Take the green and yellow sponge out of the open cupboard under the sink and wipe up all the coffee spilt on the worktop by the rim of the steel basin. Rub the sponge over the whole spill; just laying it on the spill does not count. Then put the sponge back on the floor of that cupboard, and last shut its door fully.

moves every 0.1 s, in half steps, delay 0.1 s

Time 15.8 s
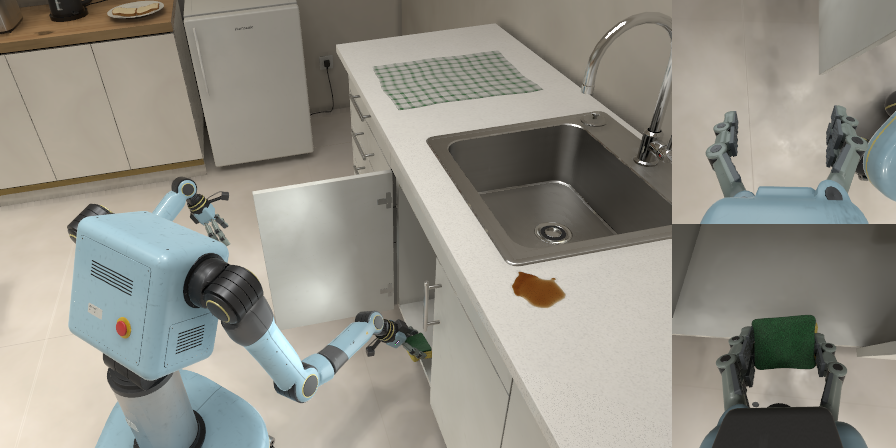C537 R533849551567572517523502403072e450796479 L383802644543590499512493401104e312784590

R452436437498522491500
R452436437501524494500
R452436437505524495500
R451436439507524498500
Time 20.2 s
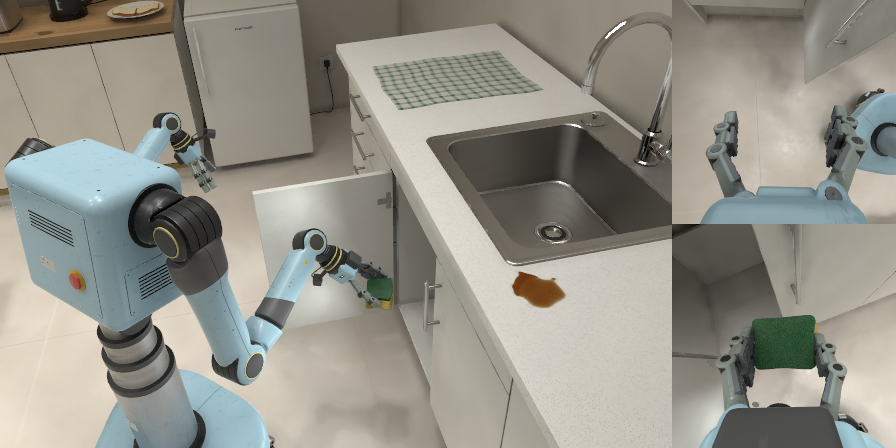C537 R507755518570571496485509402072e428740456 L383742644543590500512494401104e319722584

R499460498e498458501 L500460500e503454495
R500458500e498458501 L500456500e503454497
R500458500e498458501 L500458500e503454497
R499458498e498458501 L500458498e503454497
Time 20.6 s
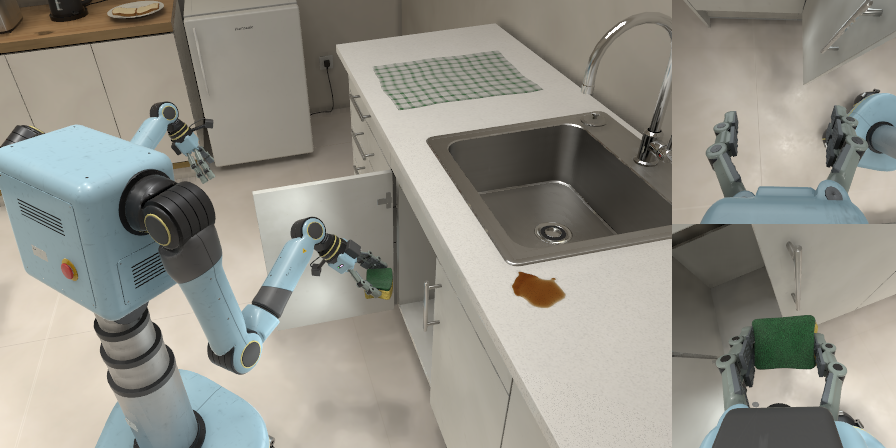C537 R507746518570571496485509402072e427731456 L383733644543590500512494401104e319713583

R499456498e498458501 L500456498e503454497
R500460500e498458501 L500458500e501454496
R500460500e497458503 L500460500e501454496
R500458500e499458504 L498458500e501454496
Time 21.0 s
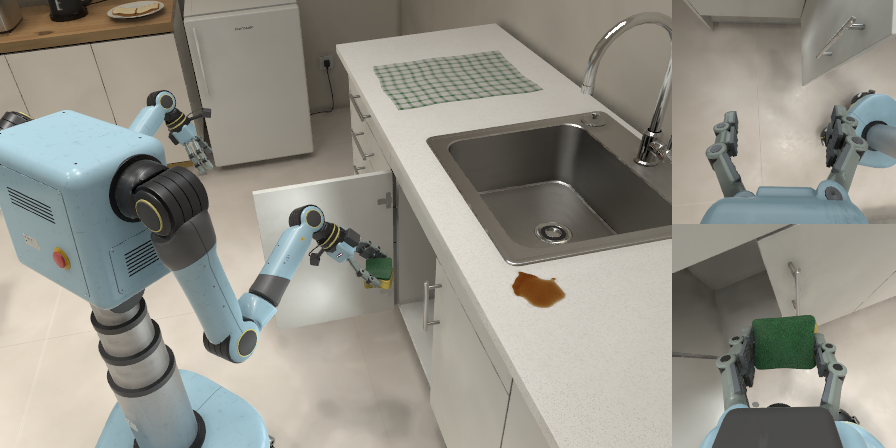C537 R507738518570571496485509402072e427722456 L383725644543590500512494401104e320703582

R500456500500500500500e500458502 L499458498e500454498
R500458498e500458502 L499460498e502454499
R499458498e498458501 L500460500e502454499
R498460500e498458501 L500460500e502454499
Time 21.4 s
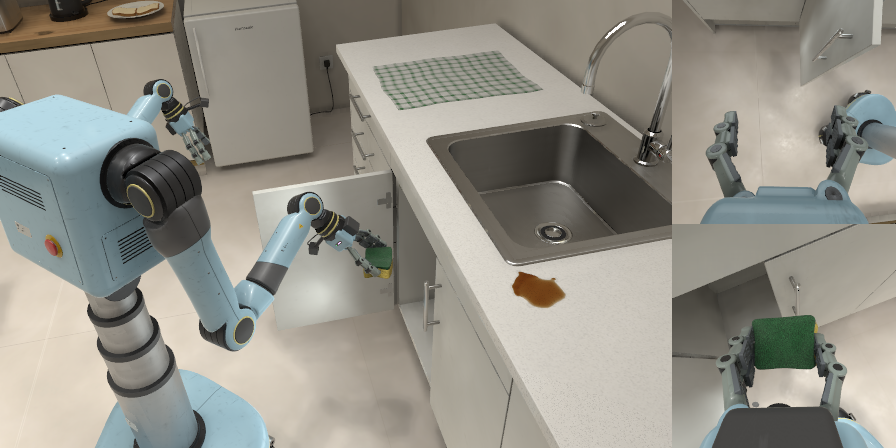C537 R507729518570571496485509402072e427713456 L383716644543590500512494401104e320694581

R500460500e500458502 L500458500498500500500e502454499
R500460498e500458502 L498460500e502456499
R500460498e500458502 L500460500e500456498
R498464500e498458501 L499464498e501458496
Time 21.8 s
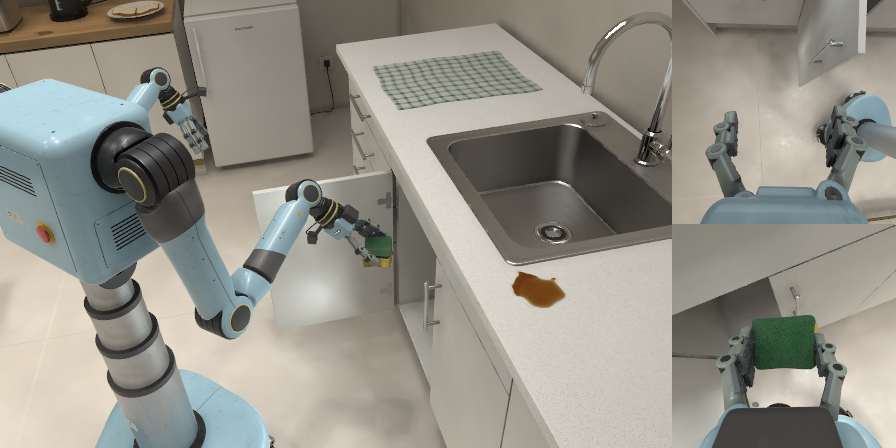C537 R507720518570571496485509402072e427704456 L383707644544590499512493401104e320684581

R498468500498500501500e496458501 L500468498e501458494
R500474498e498464500 L500474500e501464494
R500482498500500500500e498476500 L500480500e501476496
R500490500e499488498 Le500488498
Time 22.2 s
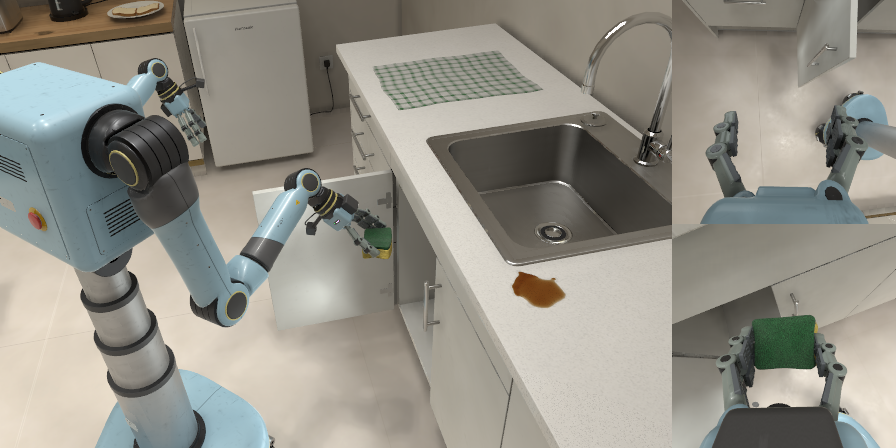C537 R507716518570571495485508401072e426697456 L383703644543590499512493401104e320677580

R498494500
L500496500
hold
hold
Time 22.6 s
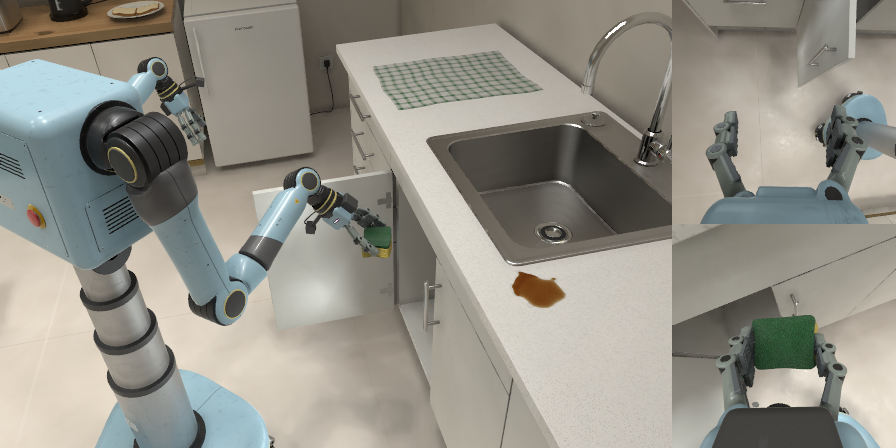C537 R507715518570571495485508401072e426696456 L383702644543590499512493401104e320676580

hold
R510478484500502498500
R519458465501504494500
R526440451504504493500
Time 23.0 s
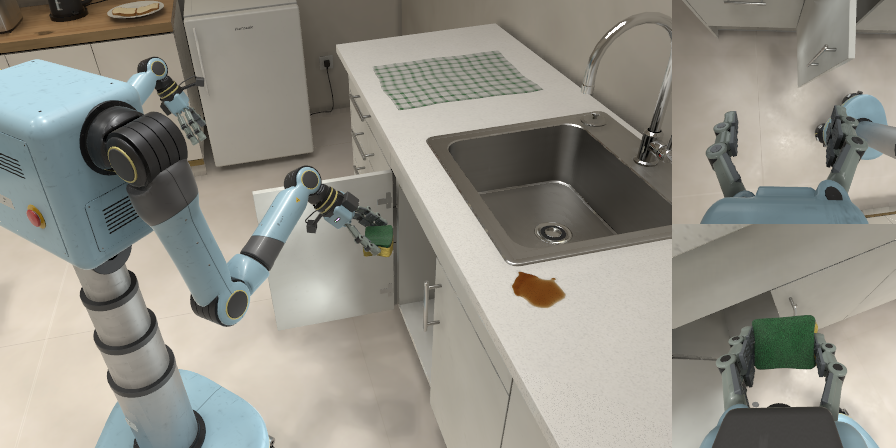C537 R509711514571570495484509402072e429696453 L383702644543590499512493401104e320676580

R531430442506506493500
R535420441506506491500
R535416443506506491500
R536414447506508493500
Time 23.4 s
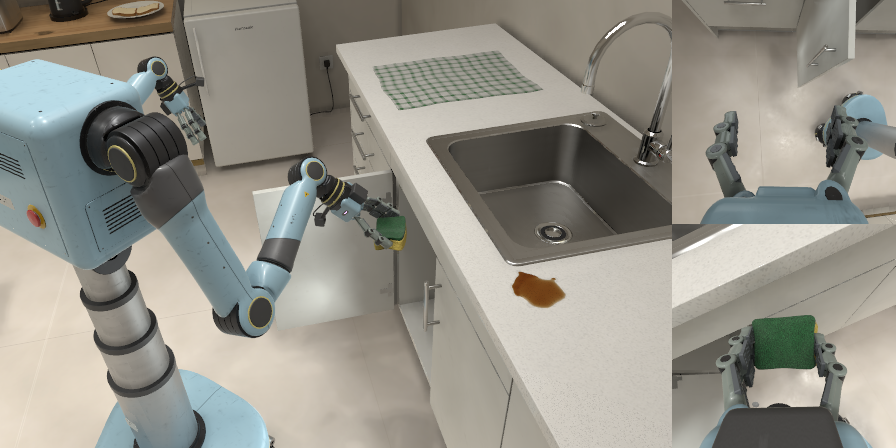C537 R517693501575565495481515403072e446689437 L383702644544590499512493401104e320676580

R540418448505510495500
R550426446504516499500
R561436443502522500500
R571448439501528502500
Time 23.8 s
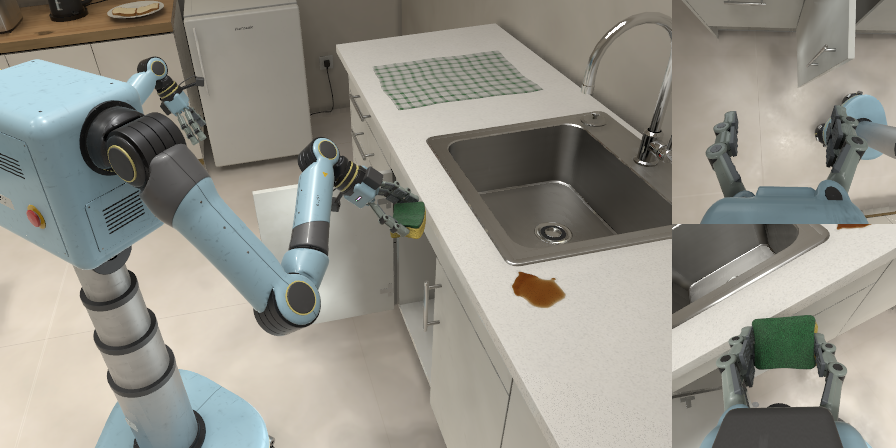C537 R528678490575565487469518407072e470668423 L383702644544590499512493401104e320676580

R573460436501530504500
R574470432501532506500
R573478429500534508500
R570484426500534508500
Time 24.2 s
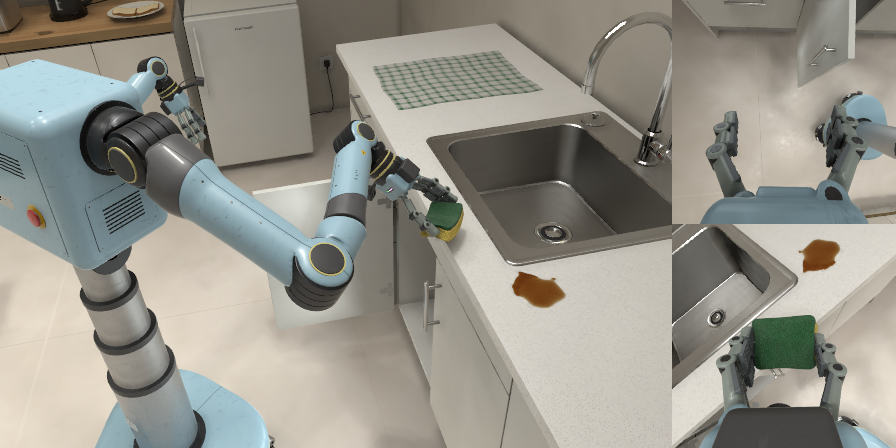C537 R542673477568568472449516416072e482647417 L383702644544590499512493401104e320676580

R567490422498532510500
R564494417498530510500
R559500418500530510500
R546516431500524508500
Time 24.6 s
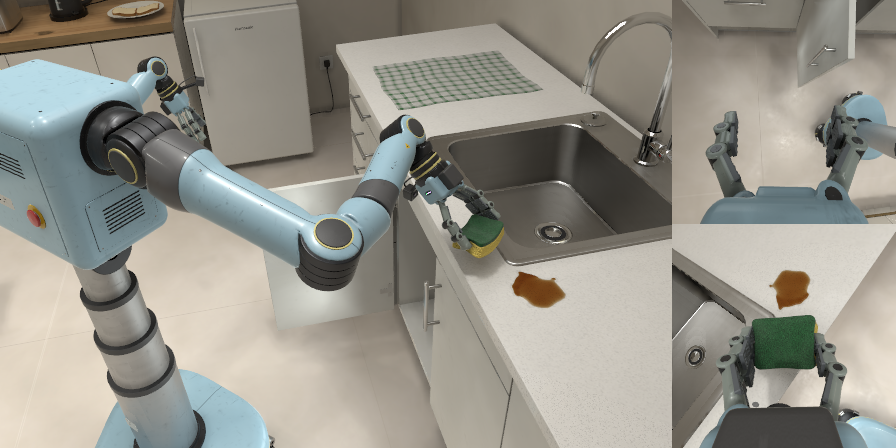C537 R557673458552573456428510432072e485637416 L383702644544590499512493401104e320676580

R531534448501518506500
R517544471500510502500
R506546491
R500540500
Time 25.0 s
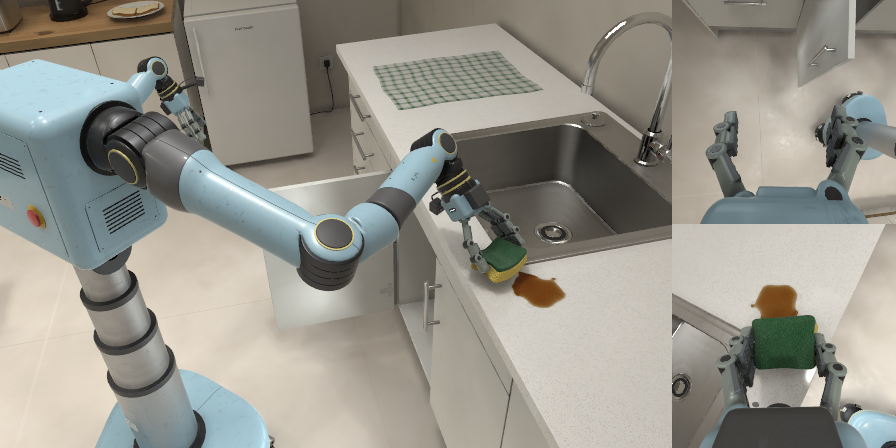C537 R561680452548574453423509437072e484641417 L383702644543590499512493401104e320676580

R498530501
R498516501
hold
R500504500500500502500
